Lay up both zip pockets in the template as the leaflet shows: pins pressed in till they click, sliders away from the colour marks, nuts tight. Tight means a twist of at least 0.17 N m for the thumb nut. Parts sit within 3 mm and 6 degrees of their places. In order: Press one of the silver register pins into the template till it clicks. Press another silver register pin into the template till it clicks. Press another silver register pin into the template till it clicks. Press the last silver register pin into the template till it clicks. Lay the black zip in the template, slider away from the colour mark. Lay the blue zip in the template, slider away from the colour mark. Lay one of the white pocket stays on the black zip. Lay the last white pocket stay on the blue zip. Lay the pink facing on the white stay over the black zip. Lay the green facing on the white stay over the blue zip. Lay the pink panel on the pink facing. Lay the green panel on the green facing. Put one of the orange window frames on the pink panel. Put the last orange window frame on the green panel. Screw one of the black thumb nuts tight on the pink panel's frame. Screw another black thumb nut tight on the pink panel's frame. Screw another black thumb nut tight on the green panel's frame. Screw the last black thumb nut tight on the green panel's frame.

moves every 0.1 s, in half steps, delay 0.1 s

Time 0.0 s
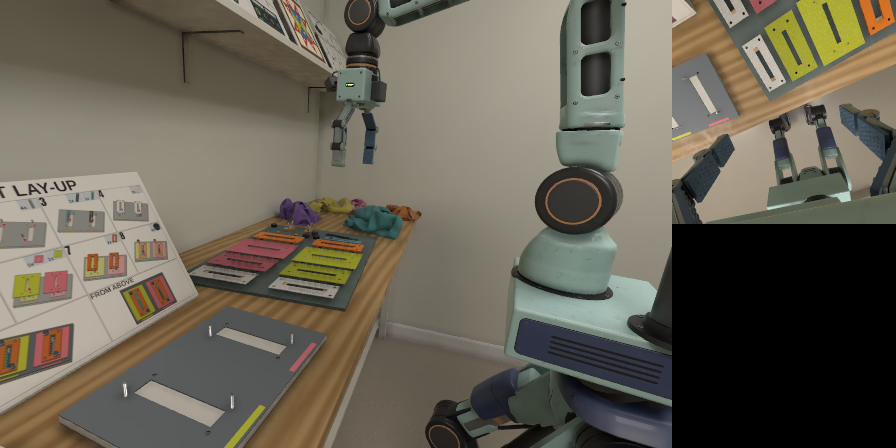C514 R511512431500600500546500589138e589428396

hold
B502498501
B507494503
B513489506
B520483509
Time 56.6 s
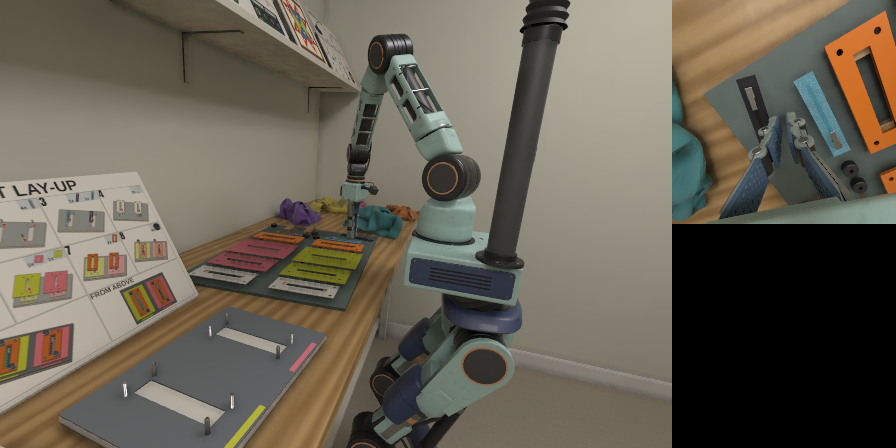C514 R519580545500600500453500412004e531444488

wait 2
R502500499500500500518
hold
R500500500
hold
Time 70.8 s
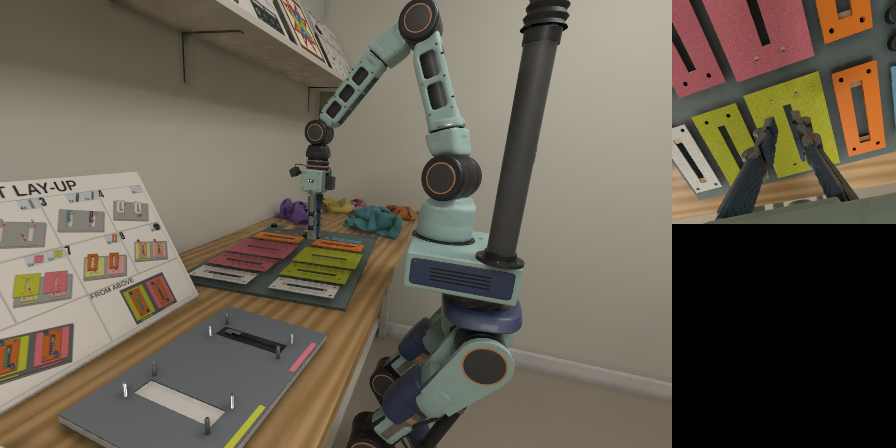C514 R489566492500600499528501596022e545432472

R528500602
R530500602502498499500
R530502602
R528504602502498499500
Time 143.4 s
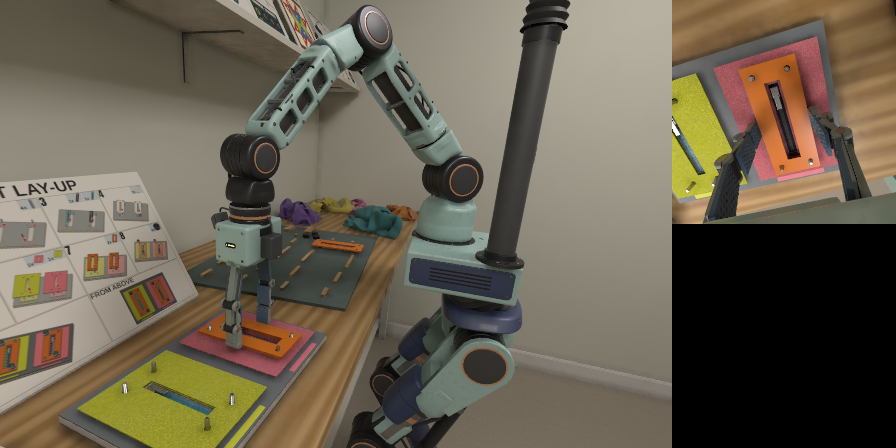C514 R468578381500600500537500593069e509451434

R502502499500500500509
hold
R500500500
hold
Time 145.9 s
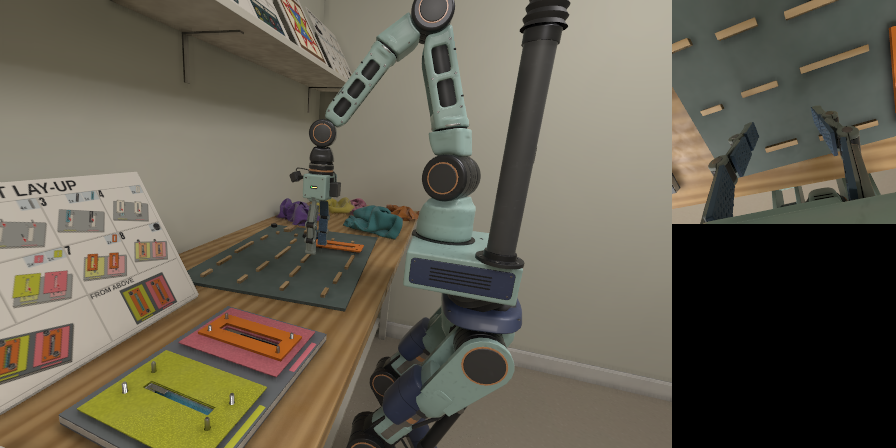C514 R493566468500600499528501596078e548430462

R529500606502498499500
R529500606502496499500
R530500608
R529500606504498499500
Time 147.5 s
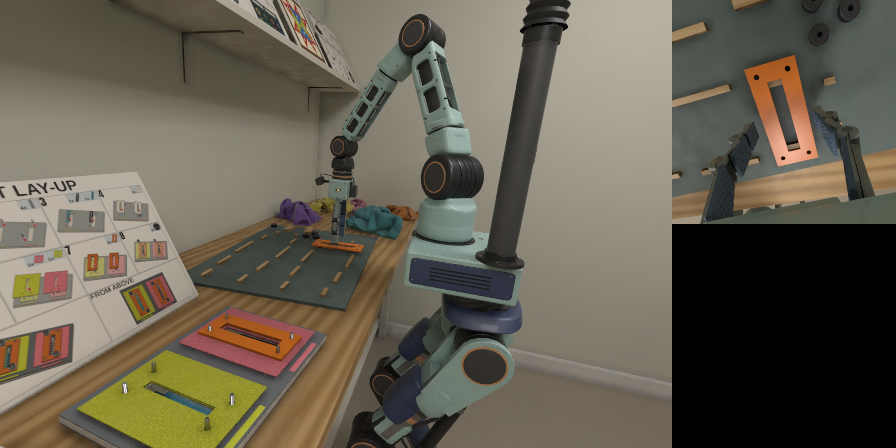C514 R507575517500600500524500597078e550435485

R500526500
R500514500
hold
hold
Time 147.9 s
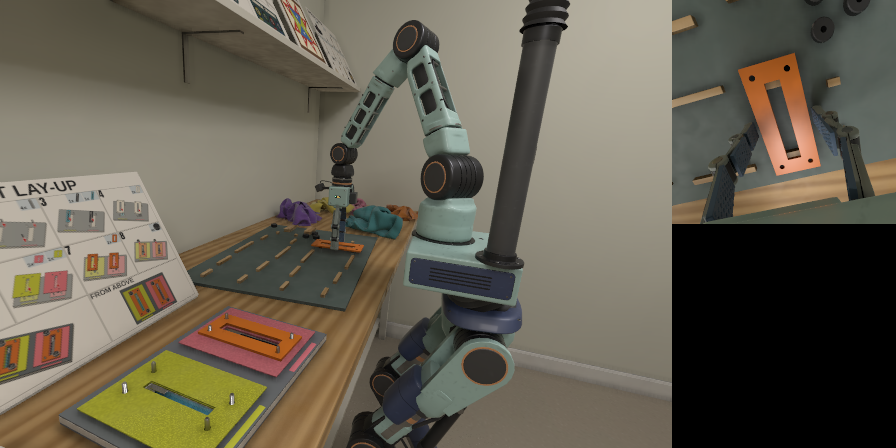C514 R507580517500600500524500597078e547438488

R500500500500498500487
hold
hold
hold
hold
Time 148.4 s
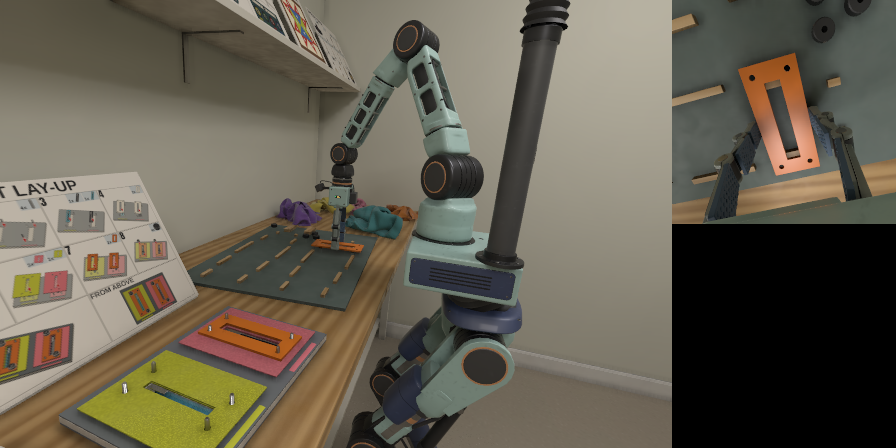C514 R507580517500600500523500597069e547438488

R500500500501500502495
hold
hold
R500486500
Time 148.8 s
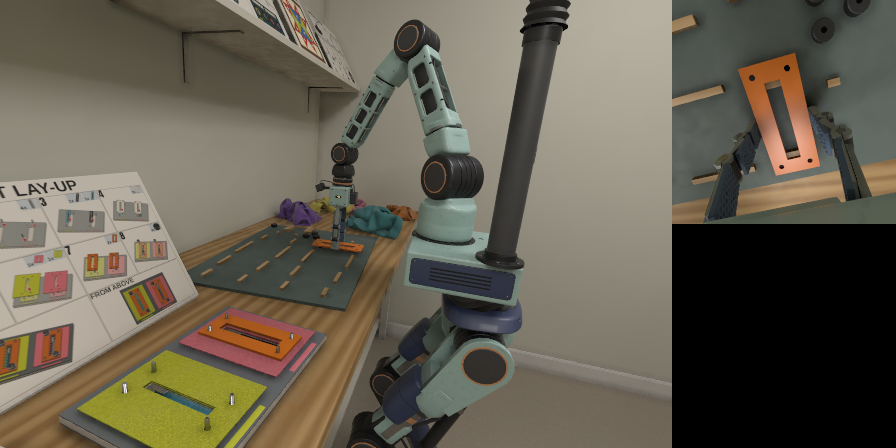C514 R507580517500600500523500597069e547437488

R499470498
R496448487500502500500
R490436470
R481448439499502498500
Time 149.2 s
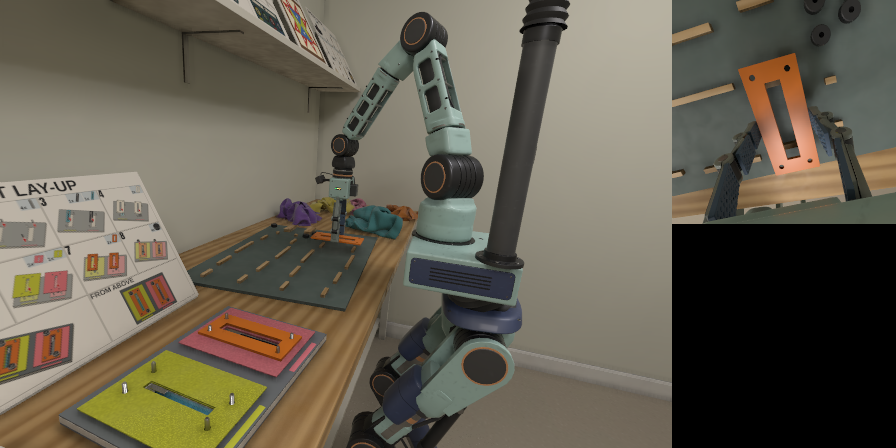C514 R506571515499600500524500597069e550435483

R474476412
R469492401499502498500
R467498397498502501500
R467500397498502501500
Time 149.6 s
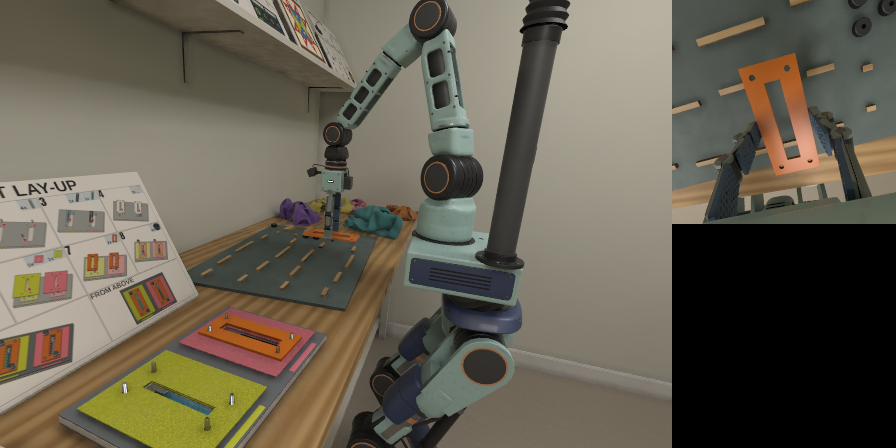C514 R501566496500600501525499597069e552430471

R468500399498502501500
R467500397
R468500399496502501500
R467500397
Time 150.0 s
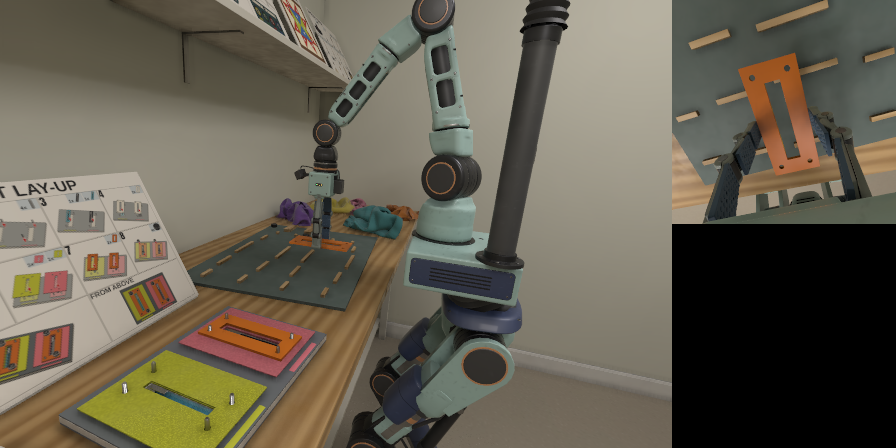C514 R494566473500600501526499596069e550429464

R467502397498502501500
R470502398498502501500
R470500398498502501500
R468500399e462510494
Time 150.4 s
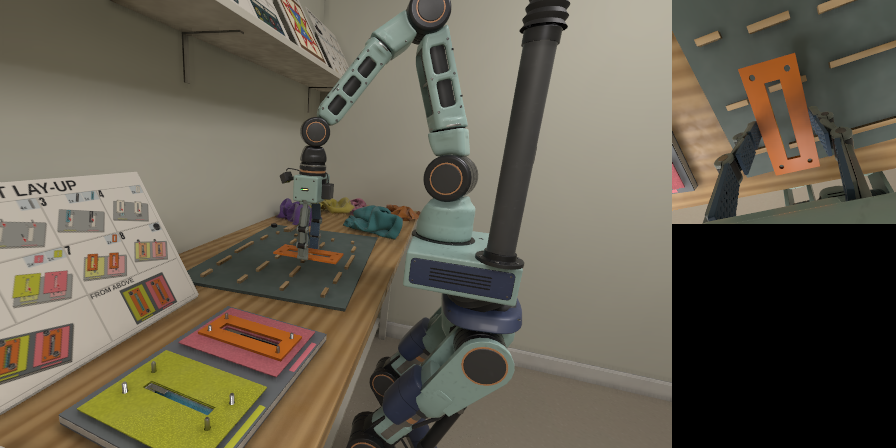C514 R487566451500600501528499596069e545430460

R468500399498502501500
R468500399
R470500398498502501500
R470500398
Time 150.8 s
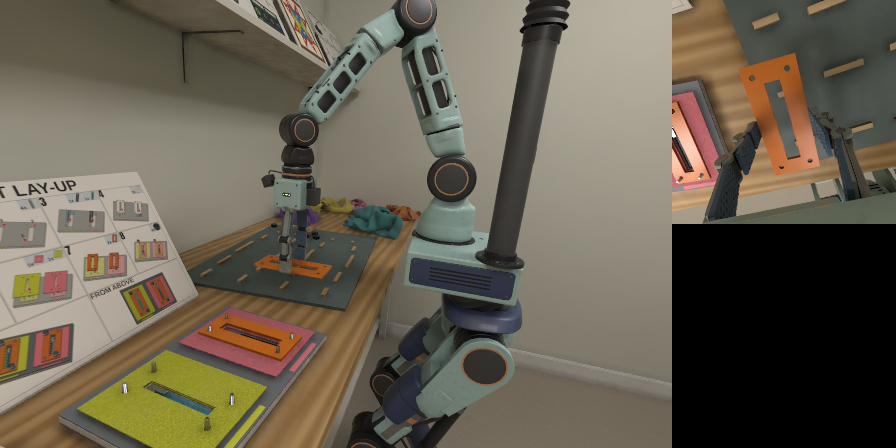C514 R480566429500600501530499596069e535433457

R470500398498502501500
R470500398498504501500
R468500399
R469500401498502501500
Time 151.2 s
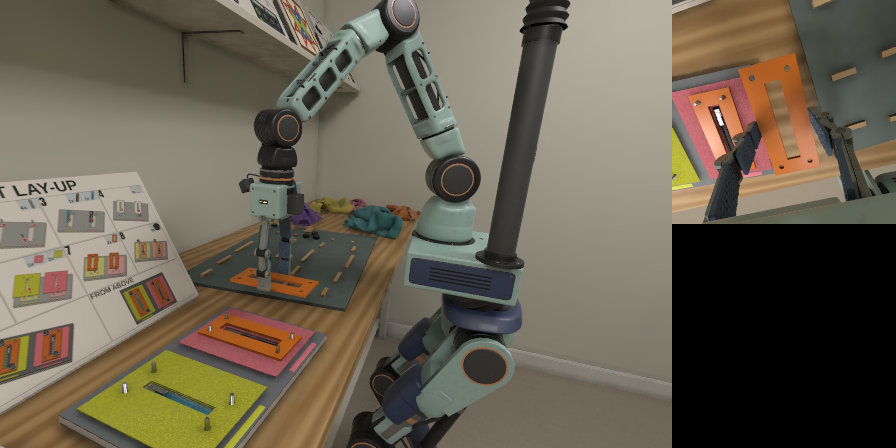C514 R473566406500600501532499595069e525438450

R470500398e453534461
R471500400498502501500
R471500400
R471500400498502501500
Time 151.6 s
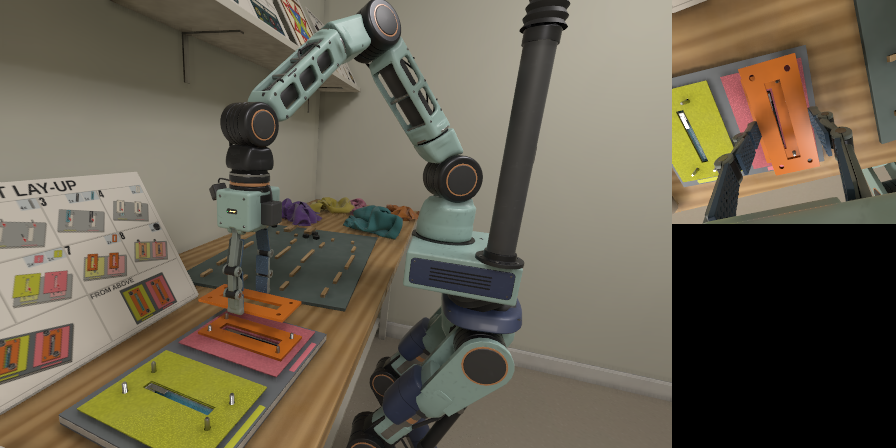C514 R466566384501600501533499594069e514446440

R469500401
R469500403498502501500
R469502403499502503500
R469504403499504503500
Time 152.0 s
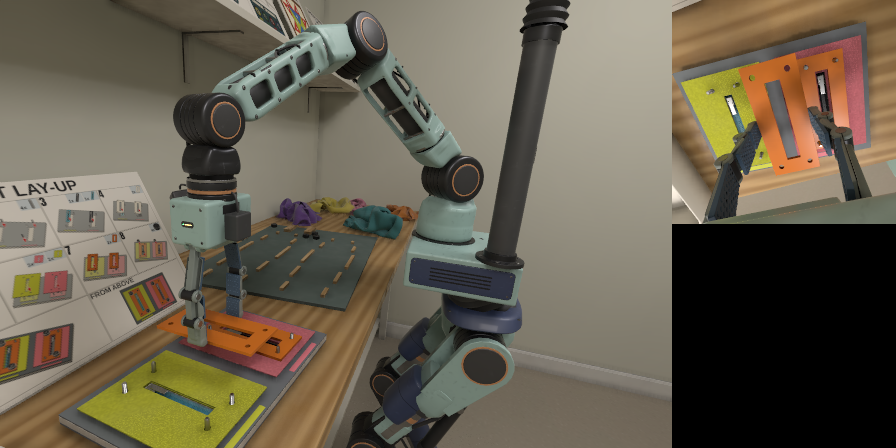C514 R459566362501600501534499594069e506456426

R471512406
R480530435e481558456
R490544465499502503500
R496530489
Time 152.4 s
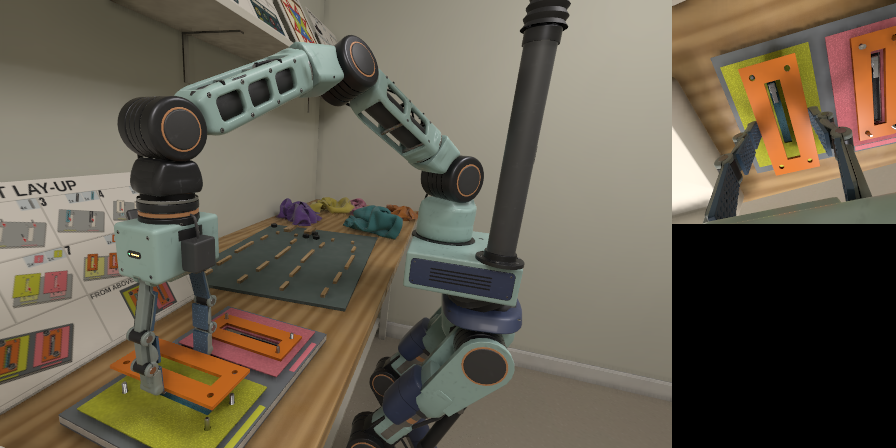C514 R454571345501600501536499593069e502470412

R497510499498500501500
R499498503
hold
hold
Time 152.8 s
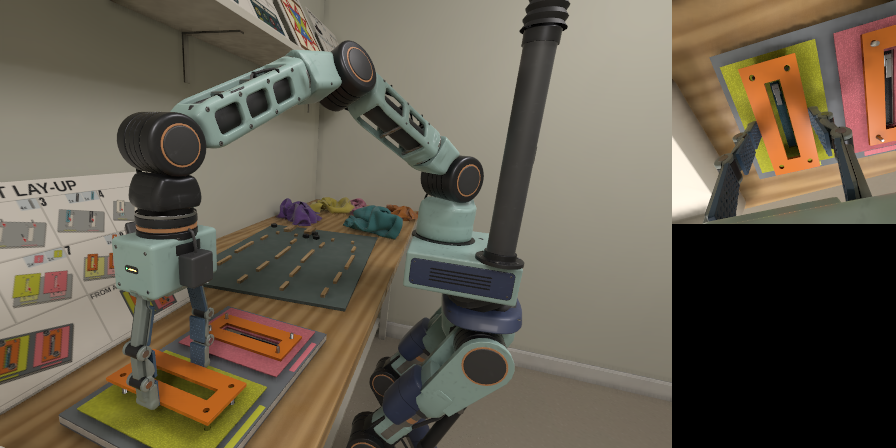C514 R454573344500600500536500593069e501473411

hold
R502502499
R502504499
R500508500
R500508500
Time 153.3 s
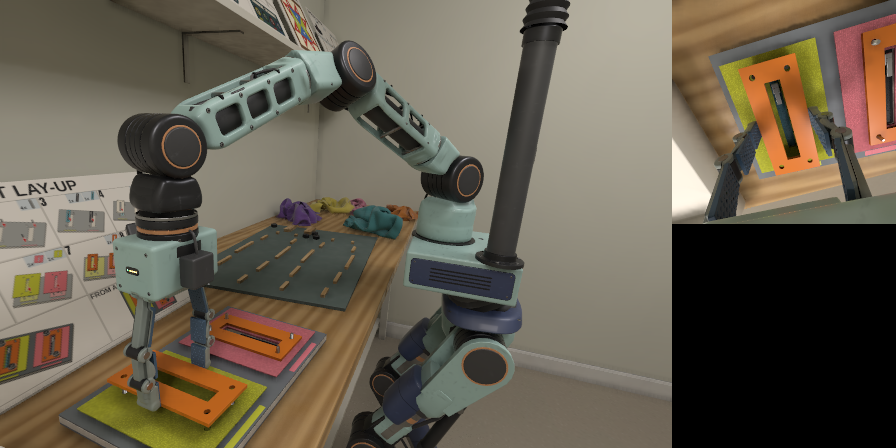C514 R454574344500600500536500593069e501473411

R500508500
R500508500
R500506500
hold
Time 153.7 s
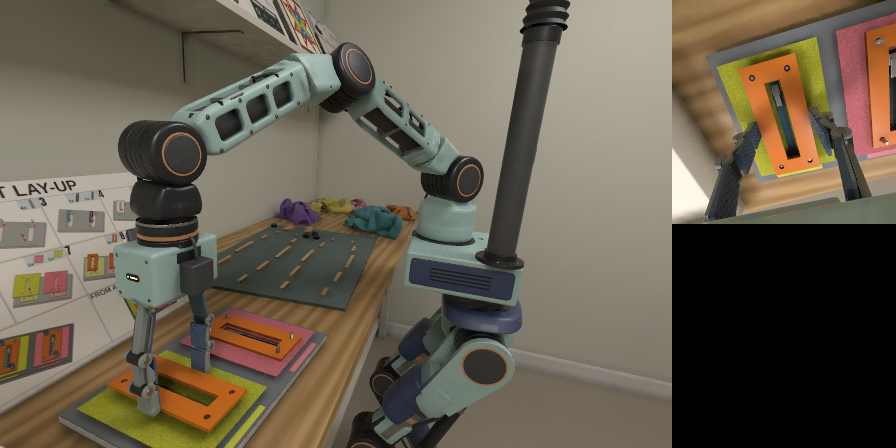C514 R454576344500600500536500593069e500474411

hold
R500506500
R500510500
R500510500
R500506500
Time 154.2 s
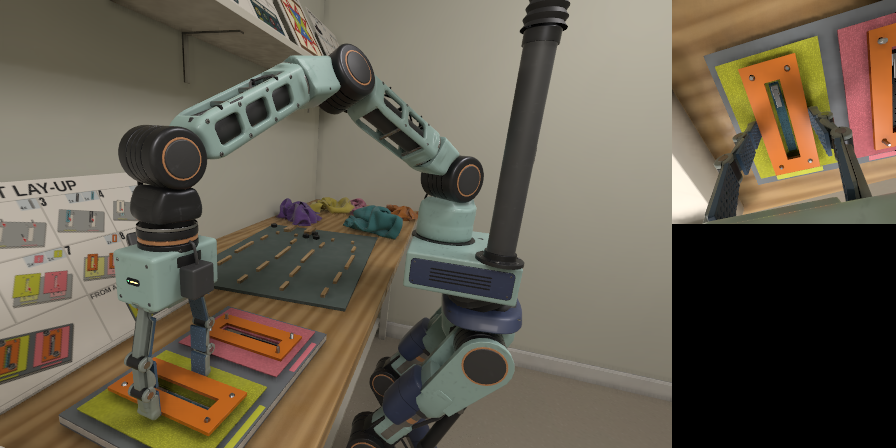C514 R454577344500600500536500593069e500474411

R500504500
R500502500500500500514
R500502500500500500509
hold
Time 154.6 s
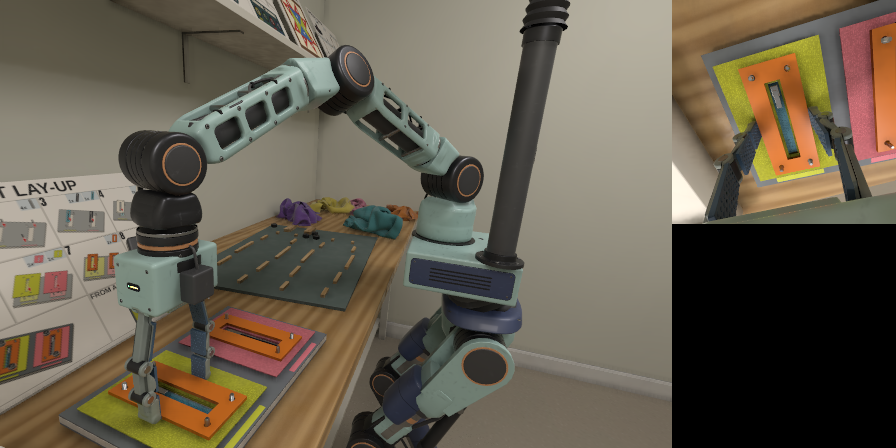C514 R454578344500600500536500593069e500475410

hold
hold
hold
R500486500
R499468503500498500460
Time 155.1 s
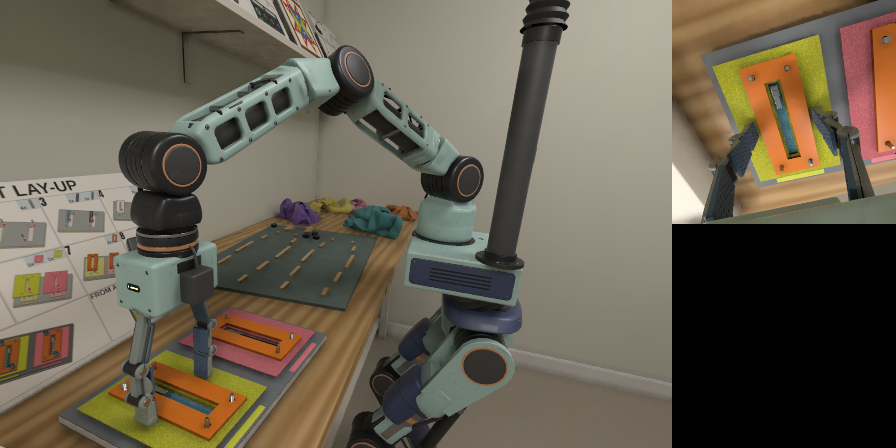C514 R454578344500600500536500593078e500475410

R499446517500490500460
R498436539500482500460
R498452570500476500467
R497478598500476500500
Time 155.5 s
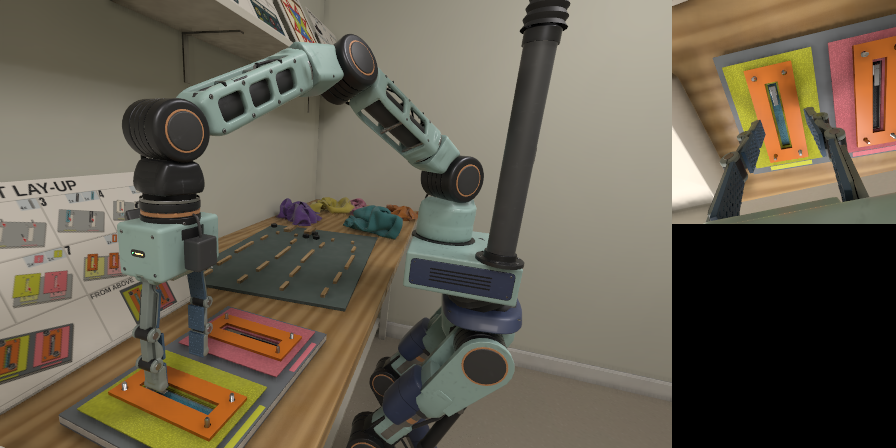C514 R454568348500600500529500596053e502468415

R495494609500476500500
R495498611500476500500e504462581
R495500609501478497500
R495500609501478497500
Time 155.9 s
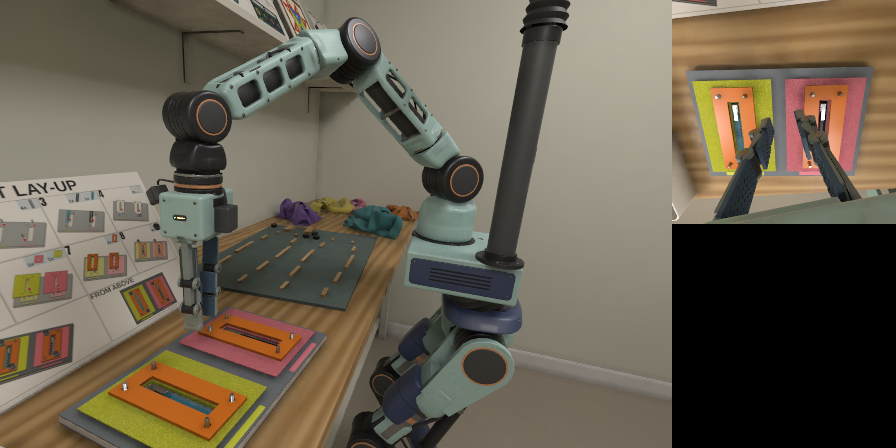C514 R453565371499600499511501599033e504457432

R495500611502476499500
R495498611500478500500
R495500611502478499500
R495500611502476499500
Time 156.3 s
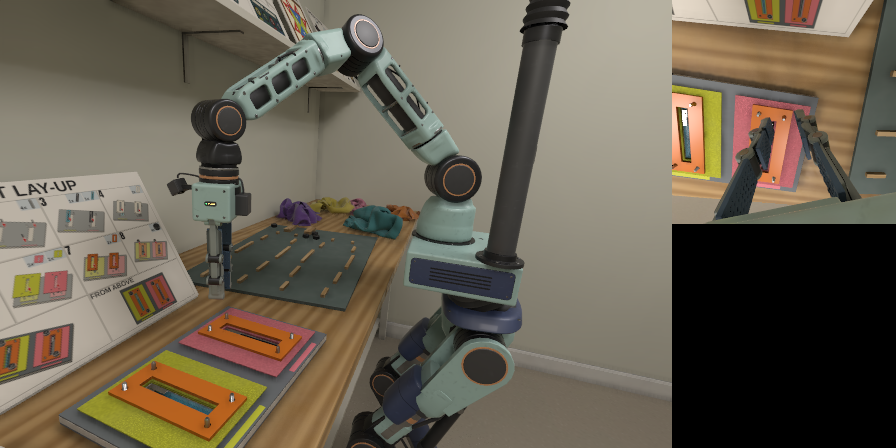C514 R452565396500600499493501600033e507451448

R497500609502476499500
R495500611502478499500e520490565
R495500611502478499500
R495500611500478500500
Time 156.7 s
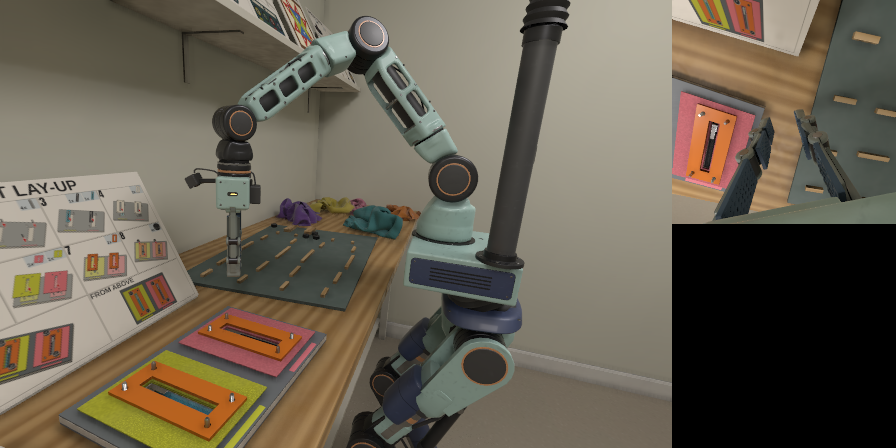C514 R451565420500600500476500597033e512447462

R495500611500478500500
R495500611502476499500
R495500611502476499500
R496500613503478501500
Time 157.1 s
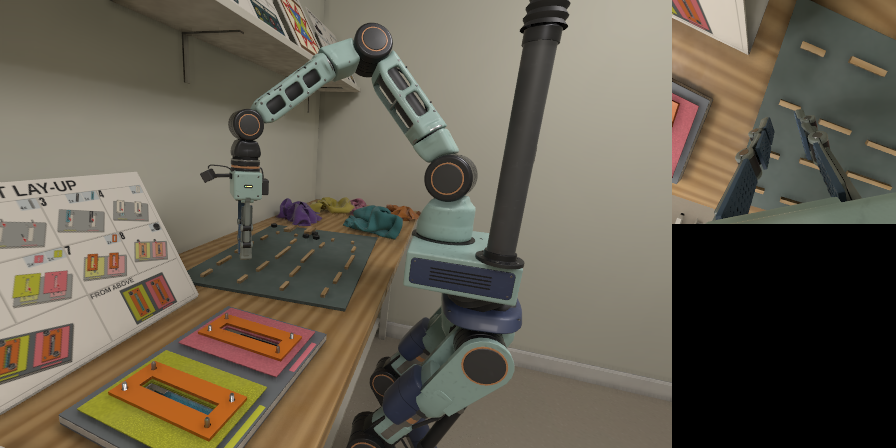C514 R450565445500600499459501591033e517447474

R495500611503478501500e520510554
R495500611502476499500
R496500613502476499500
R497500611500478500500
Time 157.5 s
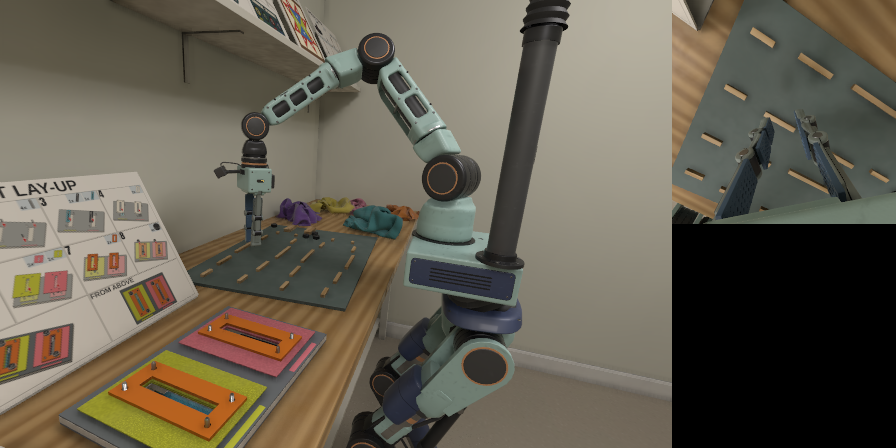C514 R449565470500600500443500582033e522449487

R497500611500478500500
R496502613503478501500
R496500613503476501500
R498500613503476501500
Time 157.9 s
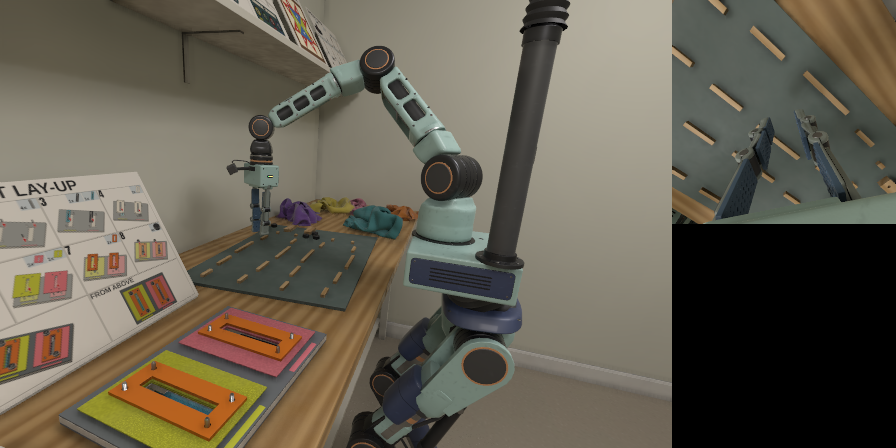C514 R448565494500600499430501571033e525453498

R498502613502478499500e510536549
R498500613502478499500e508540550
R497500611503478501500
R497502611503478501500
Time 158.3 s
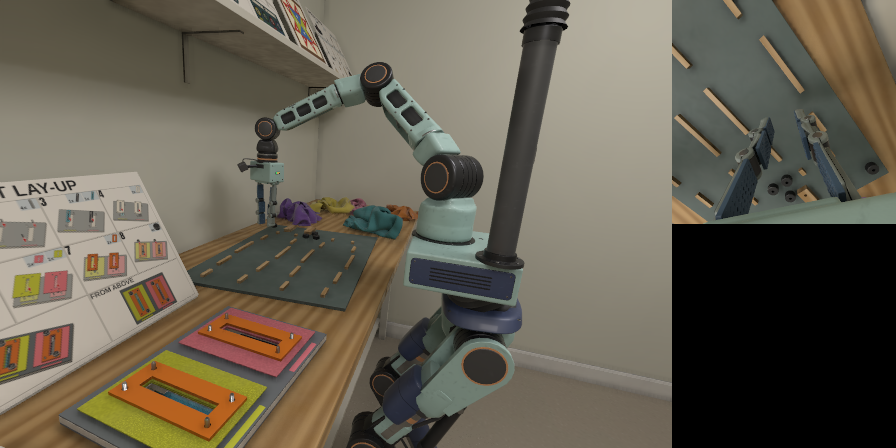C514 R448565519501600499418501557033e527461509

R497502611500478500500
R498502614500476500500
R498502614503476501500
R498502613503478501500
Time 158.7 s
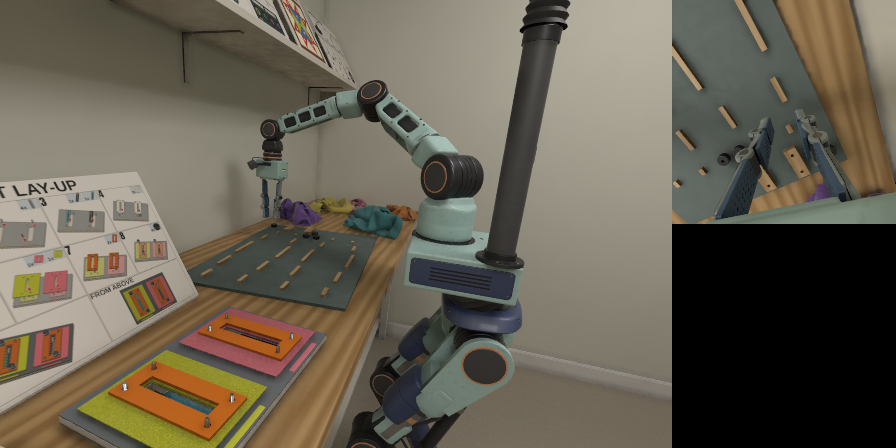C514 R447565543500600499409501542033e526472517

R497508609503478501500
R496518602503476501500
R498538570502476499500
R499552534504478499500
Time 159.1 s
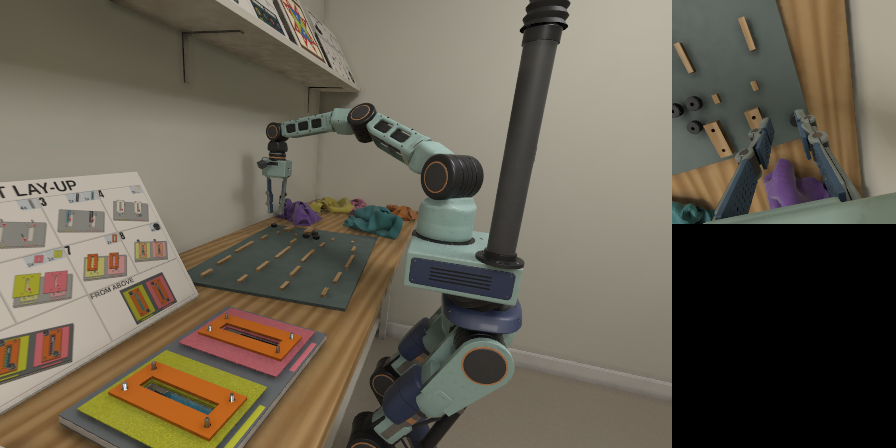C514 R446567567500600499403500525033e520488521

R498536511504488501500
R497510503
hold
hold
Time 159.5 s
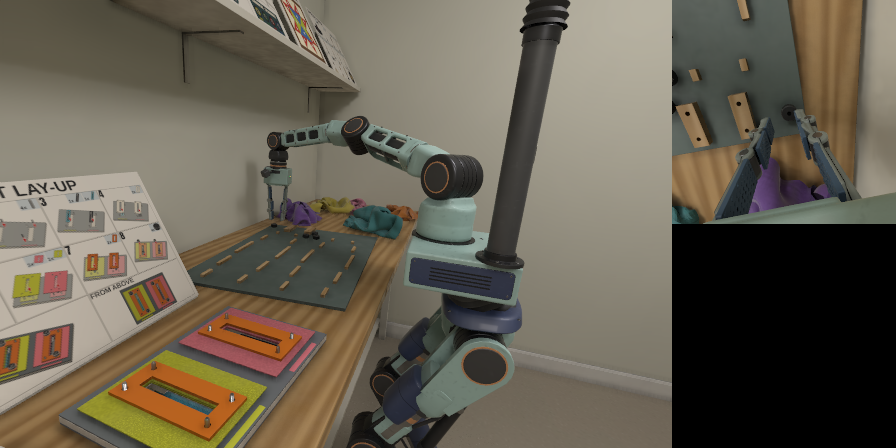C514 R446574572500600500401500515033e517495522

hold
hold
R491500497500498500500
R484500495
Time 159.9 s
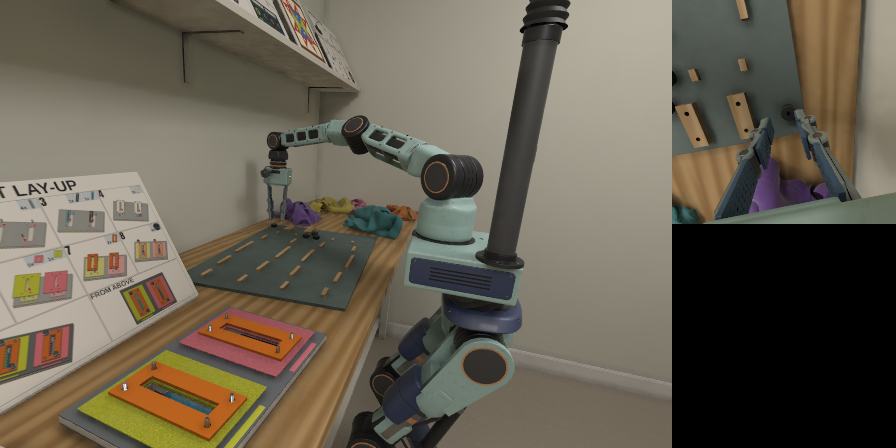C514 R445574572500600500401500515033e517495522

R488502496500498500500
hold
hold
hold
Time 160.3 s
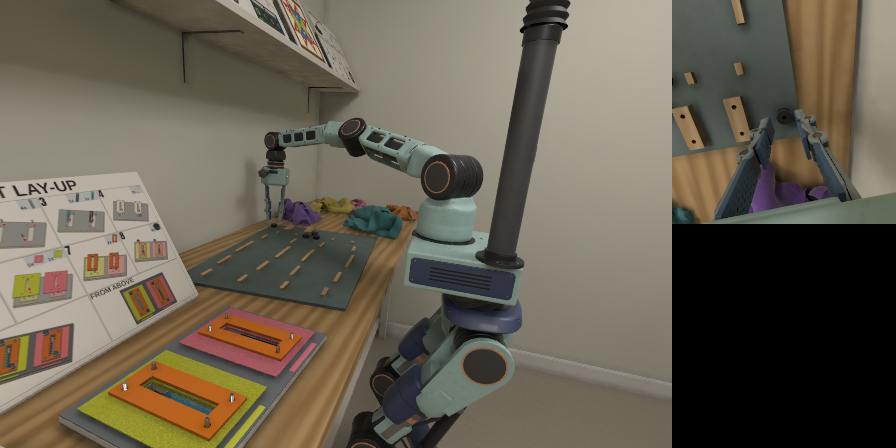C514 R443574571500600500401500513033e515497521

R497512499
R497526499
R498530501
R500524500
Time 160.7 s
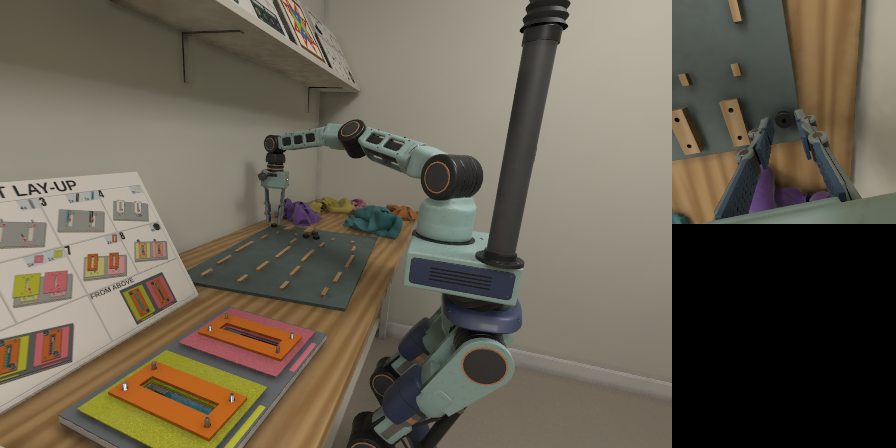C514 R443577571500600500401500513033e515498521

R500516500
R500508500
hold
hold
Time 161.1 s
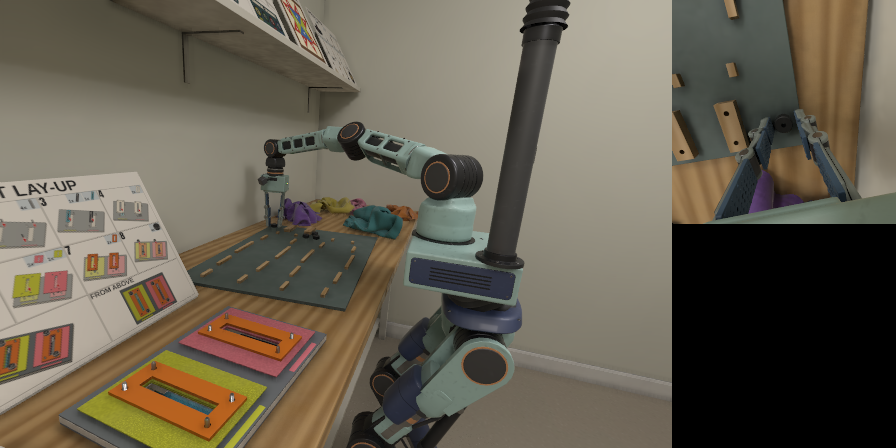C514 R443580571500600500401500513033e515500521

R500500500500500500485
R500500500
hold
hold
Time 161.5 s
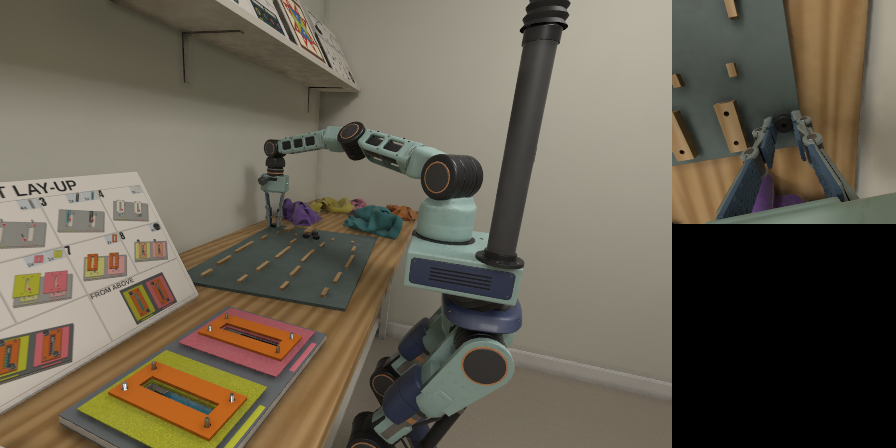C514 R443580571500600500401500513023e515500521

hold
R500500500500500500494
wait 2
R500486500
R499468498500496500500
R500442487500484500500e511470501
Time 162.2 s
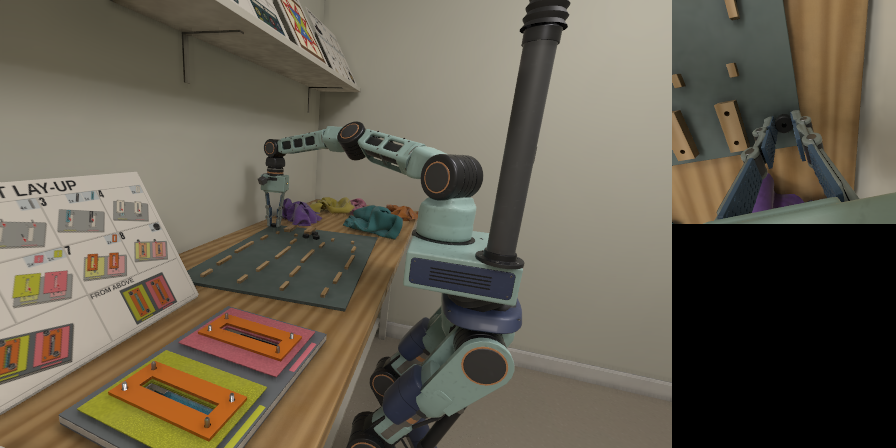C514 R443579571500600500401500513023e515499521

R501428472500470500500
R501438441500464500500
R500464407498464501500
R502486392500462500500
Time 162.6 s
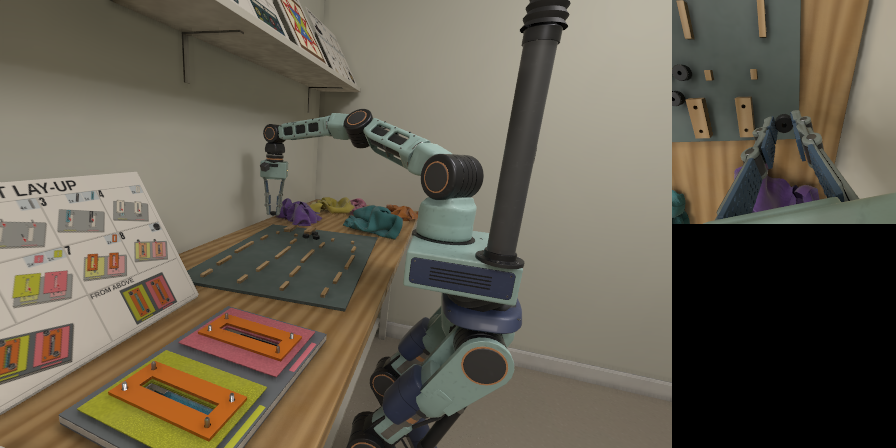C514 R443566564500600501400500494023e520488521

R503494389498462501500
R503498389497464499500
R502500387497464499500e516466486
R502500387497462499500e513472487
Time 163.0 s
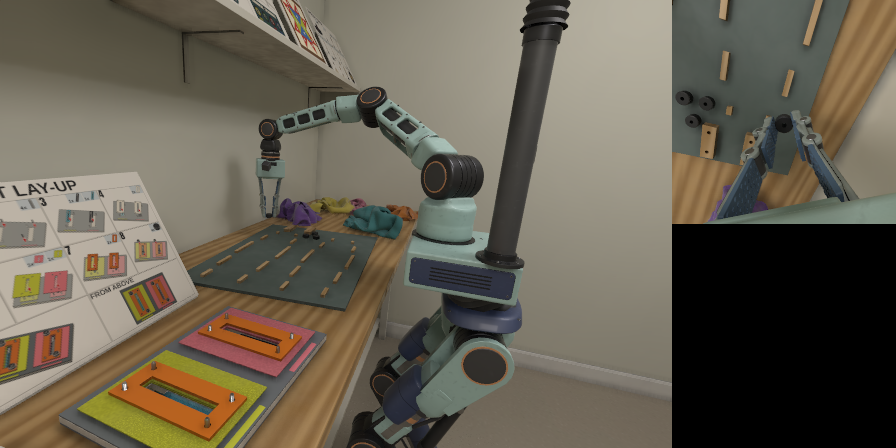C514 R444565540500600501406500466023e527473518

R503498389498464501500e507470483
R500498388498464501500e502474480
R502500387497462499500e496480480
R503500389499462498500e491482480
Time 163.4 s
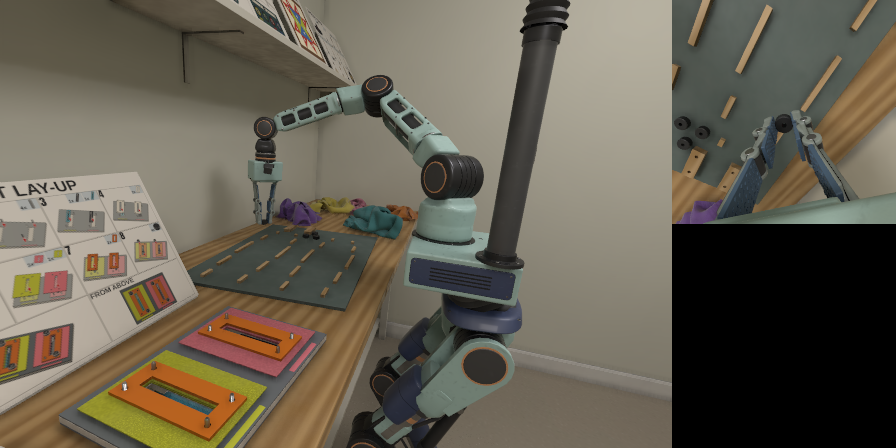C514 R445565515499600501419500441023e529466514

R503498389500464500500
R504500387498464501500
R504500387497464499500
R503498389497464499500
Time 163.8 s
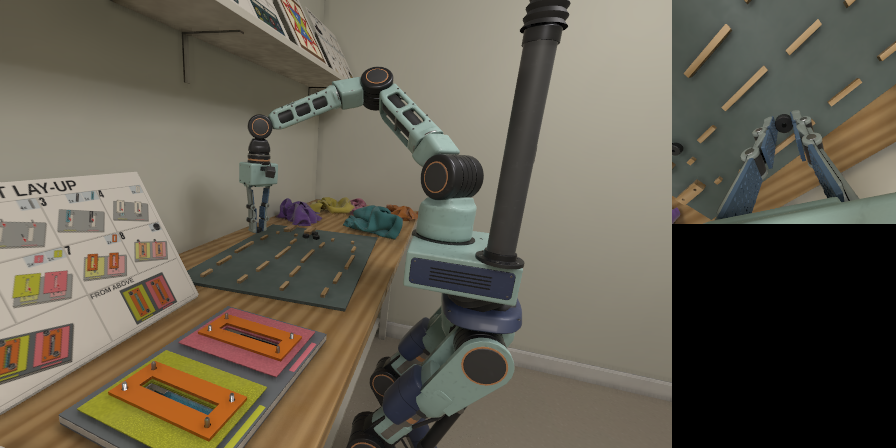C514 R446565490500600501439500421023e526462509

R503500389500462500500
R504500387500462500500e470502474
R505500389498464501500
R503500389498464501500
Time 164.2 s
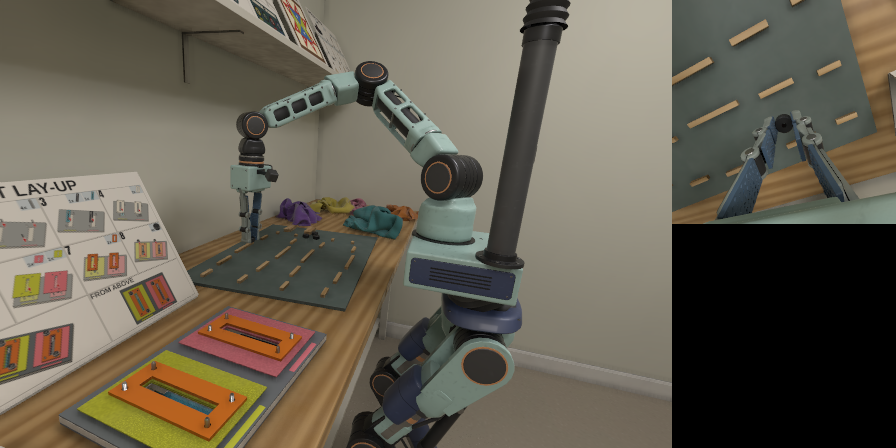C514 R447565466500600501464501407023e520461502

R502500387500464500500
R504500387500464500500
R505500389498464501500
R505500389498462501500e454520458
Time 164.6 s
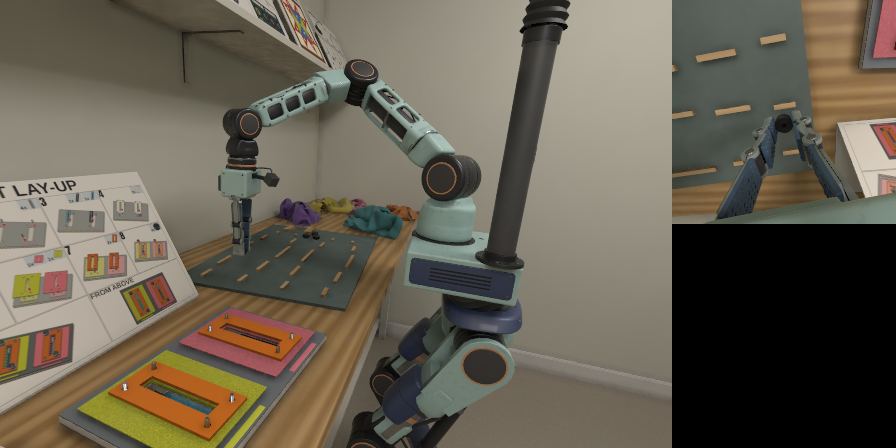C514 R448565441500600501491501400023e511462493

R505500389500462500500
R504500387498464501500
R504500387498464501500
R505500389498464501500
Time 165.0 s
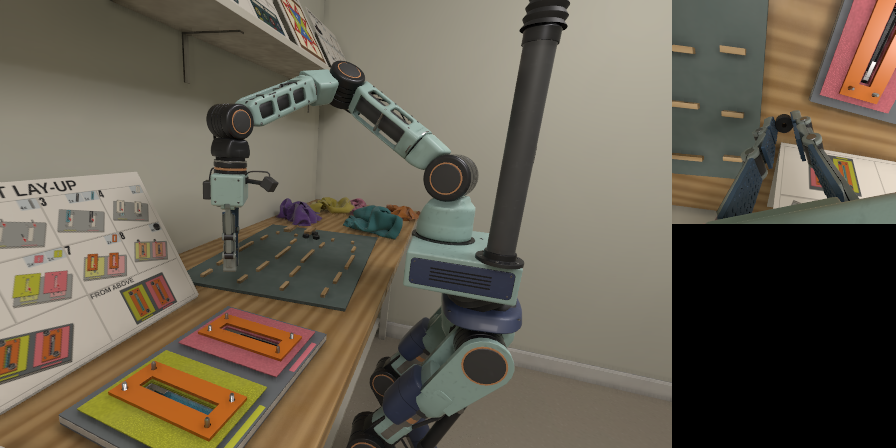C514 R449565417500600500520500402023e501466482

R505502391500464500500
R505506391500464500500e461534429
R505512395498462501500e464538430
R503532427499462503500e473538450
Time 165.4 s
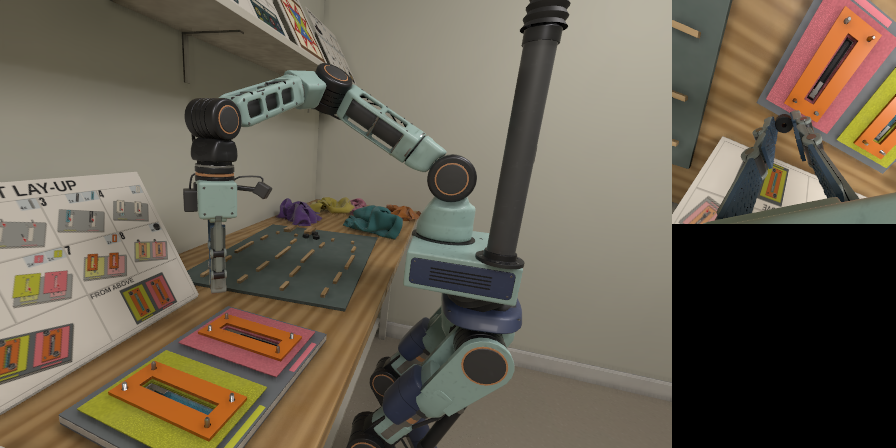C514 R450565392501600501546500411023e492472466

R501546464499466503500
R498534488498480501500
R499510498
hold
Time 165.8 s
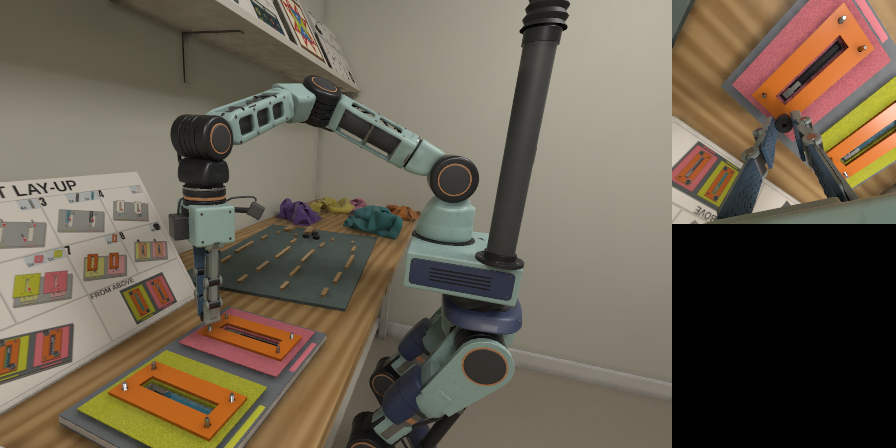C514 R450573382500600500566500425023e487479458

R500500500
hold
R504506499
R506510498
